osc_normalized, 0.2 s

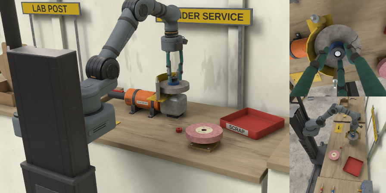R 650 -39 197, 1 0 -100, 50 -86 0, 49. Camera -927 -972 753, 77 54 -33, 55 -83 -6

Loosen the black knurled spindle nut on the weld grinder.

[0.000, 0.000, 0.000, 0.004, -0.001, -0.652, 0.24]
